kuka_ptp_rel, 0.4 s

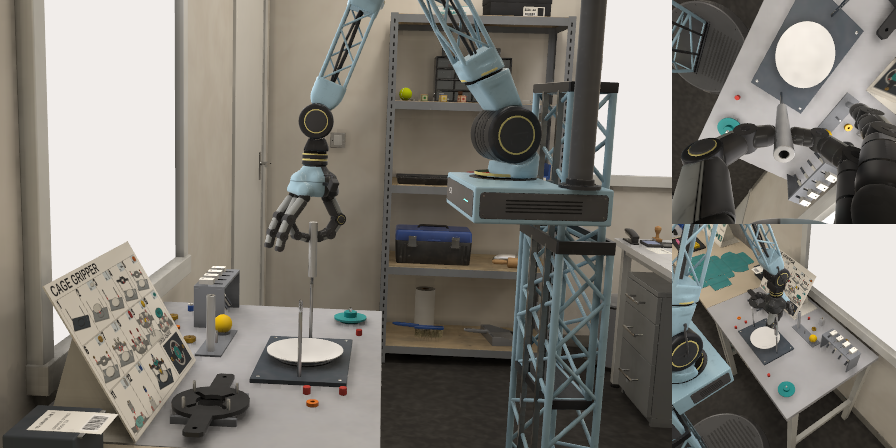R joints -10 25 -2 133 10 20 -27, 519 76 252, 1 5 -100, 90 43 3, 13, tips 0 -21 157, 30 94 176, 0 16 159, -30 95 176. Torso joints 651. Base. Camera 515 1873 574, -3 -99 -15, -100 2 3

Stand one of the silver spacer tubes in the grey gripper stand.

PTP_REL {A1 0.68, A2 2.41, A3 0.67, A4 -0.10, A5 0.38, A6 -2.22, A7 -0.54}
GRIP(0.0)
